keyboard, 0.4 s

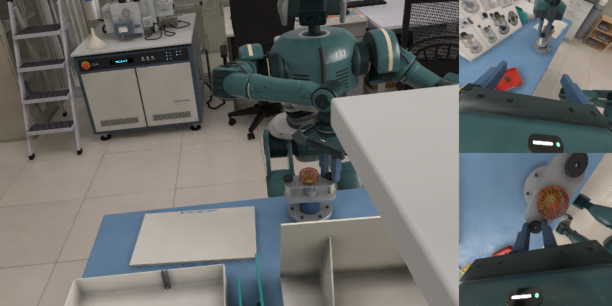R 187 605 942, 2 100 1, -62 0 78, 24. L 466 514 1040, -81 46 -37, -39 4 92, 110. Camera 719, -5 48 87, 99 10 0

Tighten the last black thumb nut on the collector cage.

R> d1 z15
